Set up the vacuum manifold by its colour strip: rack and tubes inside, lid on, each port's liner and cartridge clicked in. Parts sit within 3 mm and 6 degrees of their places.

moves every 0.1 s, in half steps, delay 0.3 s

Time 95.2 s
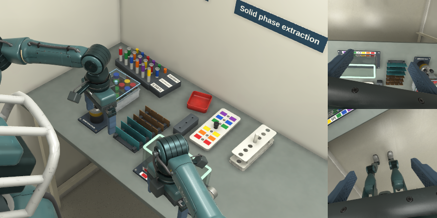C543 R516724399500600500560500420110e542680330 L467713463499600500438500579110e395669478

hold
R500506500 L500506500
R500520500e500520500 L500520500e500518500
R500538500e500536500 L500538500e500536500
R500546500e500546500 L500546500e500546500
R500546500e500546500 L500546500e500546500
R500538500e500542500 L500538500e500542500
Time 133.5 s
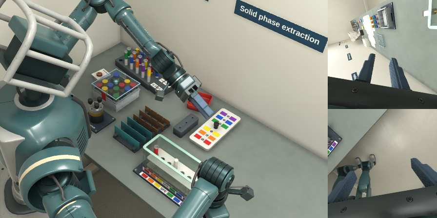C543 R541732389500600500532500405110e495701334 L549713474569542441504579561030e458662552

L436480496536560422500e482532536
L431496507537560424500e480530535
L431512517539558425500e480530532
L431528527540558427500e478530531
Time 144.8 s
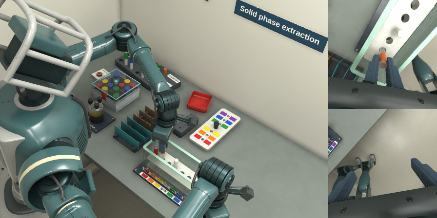C543 R541732389500600500532500405110e495701334 L516768485499600500465499406015e478695547

L500506500
hold
hold
L500500500500500500511
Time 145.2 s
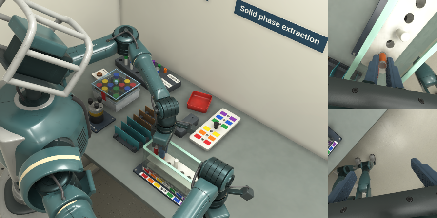C543 R541732389500600500532500405110e495701334 L516773485499600500465499406015e479699547

hold
hold
hold
L500496500
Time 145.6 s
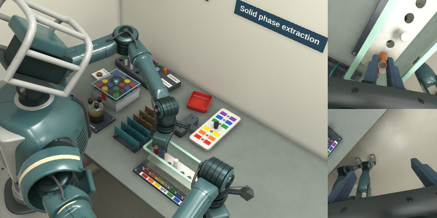C543 R541732389500600500532500405110e495701334 L516773485499600500465499406021e479699547

L500482500
L500464503
L499438512
L496422527500500500504
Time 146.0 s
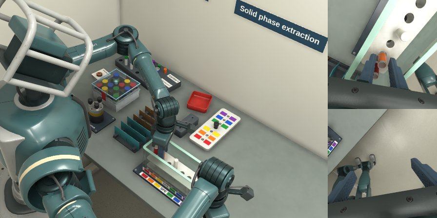C543 R541732389500600500532500405110e495701334 L516773485499600500465499406026e479699547

L491442560501496498500
L487480594500492500500
L487502611500490500500
L487504614500490500500e433502566
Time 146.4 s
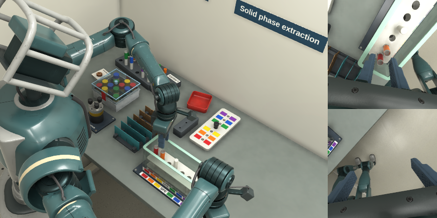C543 R541732388500600500532500405110e495701334 L516759489500600499466499406030e476693550

L486504613502492501500e430500560
L486504613502492501500
L486504613502492501500
L487504614500492500500
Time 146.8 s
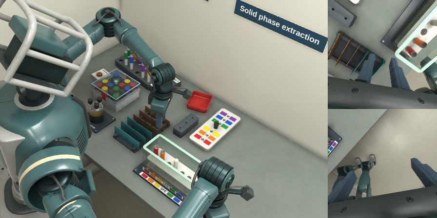C543 R541732389500600500532500405110e495701334 L512759515500600499473499404030e459692567

L487504614501490498500
L486504613503490500500
L485504614502492501500e441506524
L486504613502492501500e447504519
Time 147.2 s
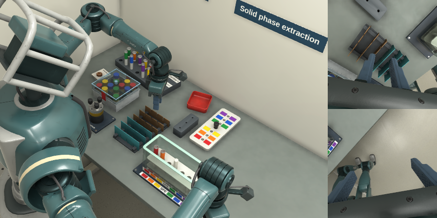C543 R541732389500600500532500405110e495701334 L508760538500600499479499402030e444695576

L489502612500490500500e455506515
L486504613500490500500
L485504614500492500500
L486504613503492500500
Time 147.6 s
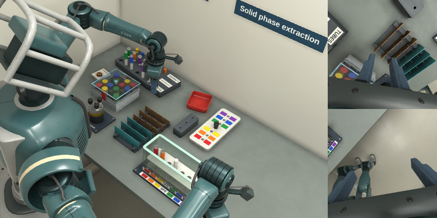C543 R541732389500600500532500405110e495701334 L505761559500600500485500401030e435697580

L487504611503492500500
L487506611500492500500
L488512607500490500500
L487520597502492501500
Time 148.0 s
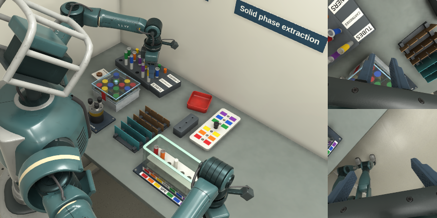C543 R541732389500600500532500405110e495701334 L502761583500600500491500400030e428699582

L493530561503496500500
L497534528501498498500
L501522506
L502508501
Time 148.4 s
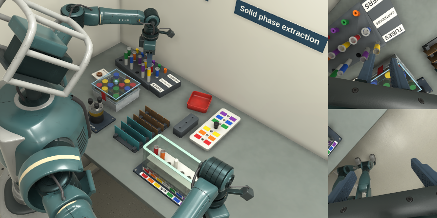C543 R541732389500600500532500405110e495701334 L499765604499600500497500400030e428701582

hold
hold
hold
hold
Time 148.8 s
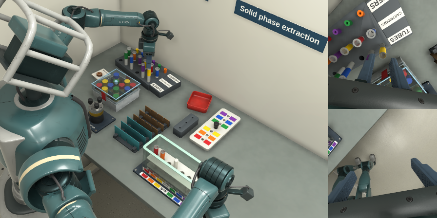C543 R541732389500600500532500405110e495701334 L499769606500600500497500400030e428703582

hold
hold
hold
L501508498e506492499
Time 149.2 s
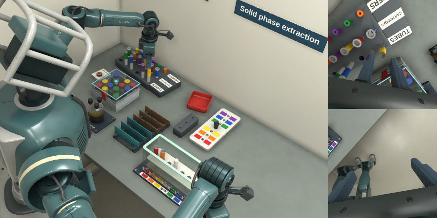C543 R541732389500600500532500405110e495701334 L499769606500600500497500400030e428703582

L501520498e506498499
L503530500
L500538500
L500534500
L500524500
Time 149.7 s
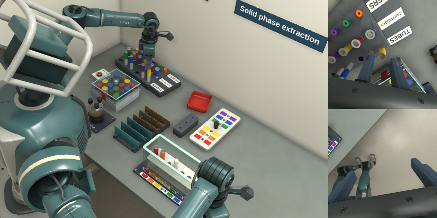C543 R541732389500600500532500405110e495701334 L499770606500600500497500400030e429702582

L500512500
hold
hold
L500500500500500500482
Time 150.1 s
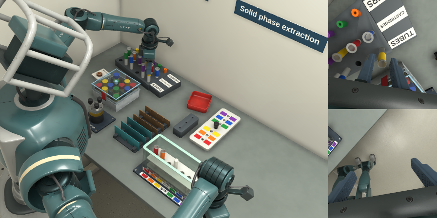C543 R541732389500600500532500405110e495701334 L499777606500600500497500400030e430705582

hold
hold
hold
L500500500500500500494
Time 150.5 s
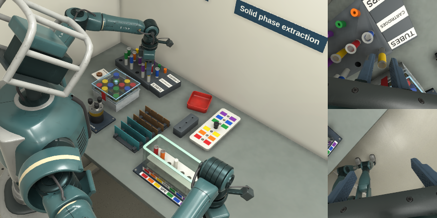C543 R541732389500600500532500405110e495701334 L499778606500600500497500400025e430705582

hold
L500498500
L500482500
L500462500
L500432500
L501408496
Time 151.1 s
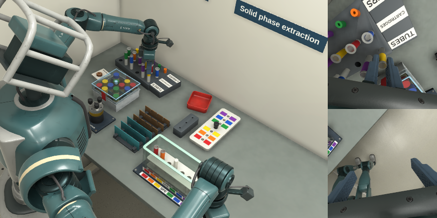C543 R541732389500600500532500405110e495701334 L499778606500600500497500400015e430705582

L505398476
L508404451
L510432424500510503500
L515460403499520502500e502480497
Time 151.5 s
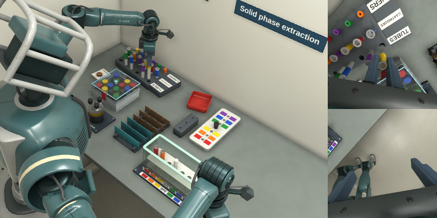C543 R541732389500600500532500405110e495701334 L499765606501600500497500400015e428701582

L518480392500522500500e511480495
L519488388500520500500
L519492388499518502500
L519492388497518500500
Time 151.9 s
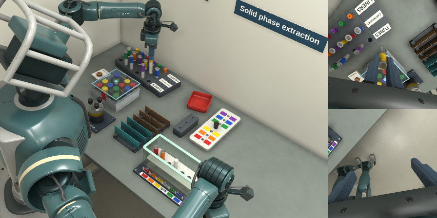C543 R541731389500600500532500405110e495701334 L502750591500600500490500400015e427696582

L519492388498516499500
L517492387498516499500
L518490385500518500500
L519490388500518500500e556478474
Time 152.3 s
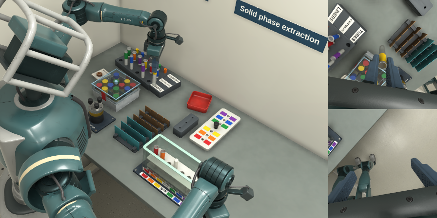C543 R541732389500600500532500405110e495701334 L506747567500600500476500403015e432693580

L519490388499518502500e559476469
L519492388497516500500e564480462
L518492385498518499500
L519490388500518500500
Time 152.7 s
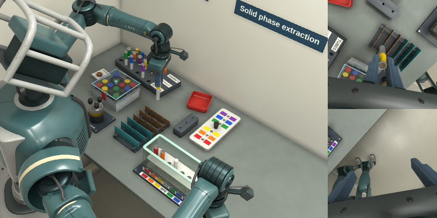C543 R541731389500600500532500405110e495701334 L510745544500600501464501407015e443690576

L517490390500516500500
L517490387498516499500
L517492387498518499500
L520492386500518500500e562488427
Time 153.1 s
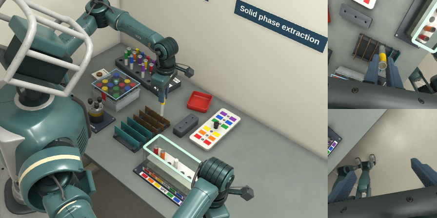C543 R541732389500600500532500405110e495701334 L514743520500600500453500412015e457686567

L519498391499518502500e559490421
L517510397497518500500e551498426
L512546425498512499500
L506576460
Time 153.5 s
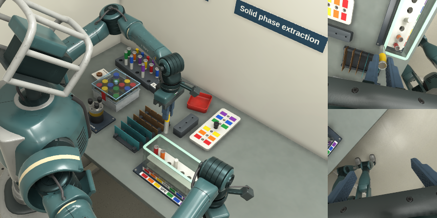C543 R541731389500600500532500405110e495701334 L519741496500600501442500418015e471684553

L502576487
L500552497
L500526500
hold
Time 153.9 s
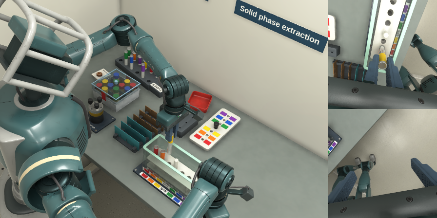C543 R541732388500600500532500405110e495701334 L522750480500600500435500424015e480687542

hold
hold
L500508500
L503518500499500502500
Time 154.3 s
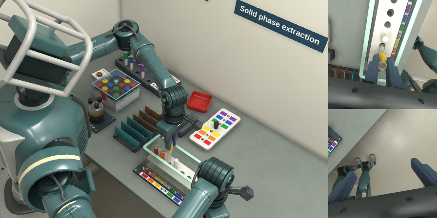C543 R541732389500600500532500405110e495701334 L522757480500600500436500424015e481690541

L501534498
L500544500
L500550500
L500550500
L500542500
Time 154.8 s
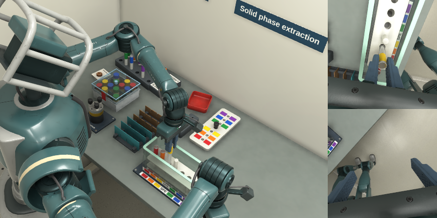C543 R541732389500600500532500405110e495701334 L522761480499600500436499424015e481693541

L500532500
L500518500
hold
hold
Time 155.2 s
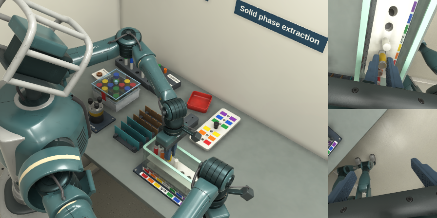C543 R541732389500600500532500405110e495701334 L522772480499600500435499424015e483699541

L500500500
L500500500500500500511
hold
hold
hold
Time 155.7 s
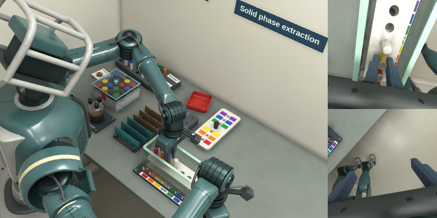C543 R541732389500600500532500405110e495701334 L522773480499600500435499424015e483699541

L500498500
L500484500
L500466503500502500504
L497446515
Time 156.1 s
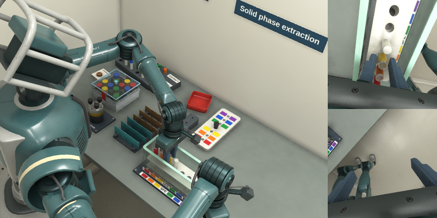C543 R541732389500600500532500405110e495701334 L522773480499600500435499424026e483699541

L490436532500504500500
L480454562500510500500
L473482589500516500500
L469500606500518500500e439492579
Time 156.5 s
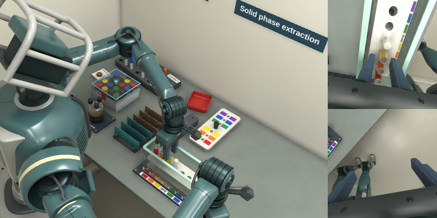C543 R541732388500600500532500405110e495701334 L521765482499600500435499424030e480694544

L468502607500518500500e433496577
L468500603500516500500
L468502603503516500500
L467504604503516500500
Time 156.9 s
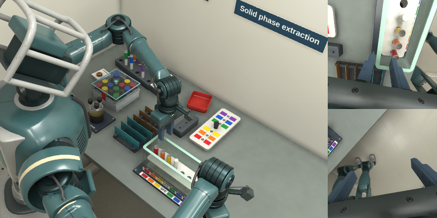C543 R541732389500600500532500405110e495701334 L516761498500600499428499431030e471692556

L468502607502518501500
L469500606500518500500
L469500606500518500500e417506541
L470500604502516501500
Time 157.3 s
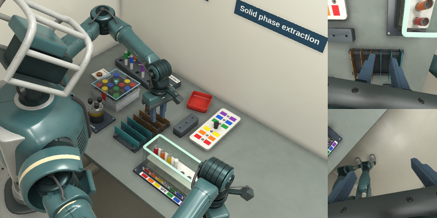C543 R541732389500600500532500405110e495701334 L508761522500600500419500441030e451694573

L469500606502516501500
L468502603502518501500
L467502604502518501500
L469500606503516500500
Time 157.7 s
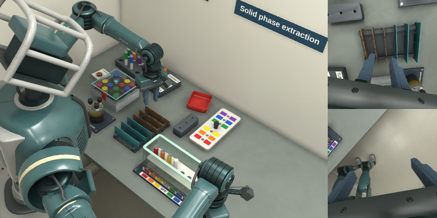C543 R541732389500600500532500405110e495701334 L501761544500600499412499452030e434697580

L469500606501516498500
L469502606500518500500
L469502606500518500500
L468500603502518501500e463500500
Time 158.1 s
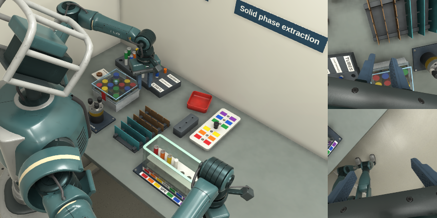C543 R541732389500600500532500405110e495701334 L494761566500600500407500463030e420700583

L467500604502518501500
L468500603500518500500
L467502604500518500500
L469502606503518500500
